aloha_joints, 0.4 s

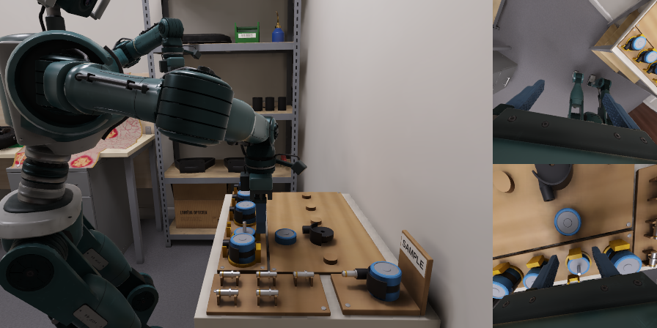R joints 82 62 -101 113 -100 75 -103, 403 -277 50, 0 0 -100, -42 -91 0, 63. L joints 116 59 -89 125 115 -101 69, 330 217 301, 0 0 -100, 0 -100 0, 110. Torso joints 397. Base. Camera 104 -907 387, 37 89 -28, 92 -39 -2
[2.032, 1.027, -1.552, 2.186, 2.010, -1.764, 1.205, 1.00, 1.433, 1.085, -1.756, 1.964, -1.747, 1.312, -1.802, 0.58, 0.397, 0.000, 0.000, 0.000]

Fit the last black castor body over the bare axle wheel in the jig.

[2.032, 1.028, -1.552, 2.186, 2.010, -1.764, 1.204, 1.00, 1.457, 0.946, -1.733, 1.540, -1.627, 1.316, -2.104, 0.58, 0.397, 0.000, 0.000, 0.000]
